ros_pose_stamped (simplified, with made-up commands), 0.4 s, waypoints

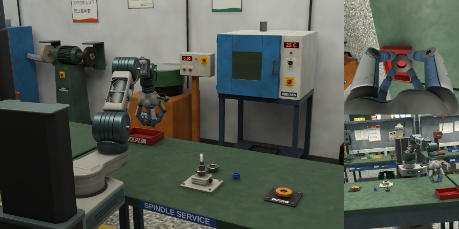R 752 69 121, 21 4 -98, -59 80 -9, 49, tips 0 -33 157, 34 0 157, 0 35 157, -34 0 157. Base. Camera -1013 -762 678, 89 37 -26, 37 -93 -2
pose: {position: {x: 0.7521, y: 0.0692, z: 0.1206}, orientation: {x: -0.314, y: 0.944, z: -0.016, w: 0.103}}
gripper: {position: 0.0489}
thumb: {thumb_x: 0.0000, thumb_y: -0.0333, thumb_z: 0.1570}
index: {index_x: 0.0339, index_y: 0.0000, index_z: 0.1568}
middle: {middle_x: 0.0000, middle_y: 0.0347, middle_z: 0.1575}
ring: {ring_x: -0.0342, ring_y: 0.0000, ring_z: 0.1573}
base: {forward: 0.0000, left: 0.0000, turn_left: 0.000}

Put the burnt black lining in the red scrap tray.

pose: {position: {x: 0.8034, y: 0.1195, z: 0.0912}, orientation: {x: -0.330, y: 0.936, z: -0.023, w: 0.119}}
gripper: {position: 0.0344}
thumb: {thumb_x: 0.0000, thumb_y: -0.0231, thumb_z: 0.1533}
index: {index_x: 0.0199, index_y: 0.0010, index_z: 0.1519}
middle: {middle_x: 0.0010, middle_y: 0.0177, middle_z: 0.1515}
ring: {ring_x: -0.0182, ring_y: 0.0010, ring_z: 0.1515}
